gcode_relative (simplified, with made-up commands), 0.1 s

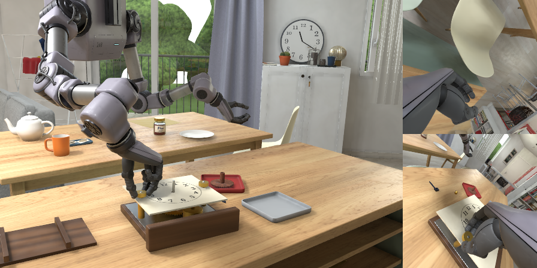R 486 -559 945, 0 0 -100, 44 90 0, 20, tips 15 29 125, 22 64 125, 5 64 126, -11 40 66, -27 38 59. L 557 308 998, 84 55 4, -3 -2 100, 17, tips 15 -31 124, 22 -62 125, 5 -63 125, -12 -63 121, -32 -64 109. Base. Camera 891 -1374 1301, -29 93 -23, 95 31 2

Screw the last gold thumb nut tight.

T1 G91 G1 X0.5 Y-0.6 Z-0.1 A-0.1 B0.0 C-6.4 S5.7
T2 G91 G1 X0.0 Y0.0 Z0.0 A0.0 B0.0 C0.0 S16.5
